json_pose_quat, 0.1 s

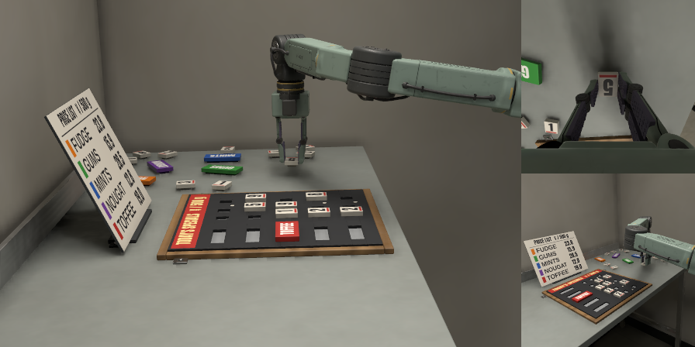R 719 -370 51, 1 0 -100, -99 16 -1, 31. Base. Camera 860 1618 485, -3 -97 -23, -100 4 -4
{"arm": {"position": [0.719, -0.370, 0.051], "rotation": [0.003, -0.648, 0.762, -0.002], "gripper": 0.031}, "base": [0.000, 0.000, 0.000]}

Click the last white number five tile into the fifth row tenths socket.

{"arm": {"position": [0.709, -0.336, 0.065], "rotation": [0.003, -0.578, 0.816, -0.001], "gripper": 0.023}}
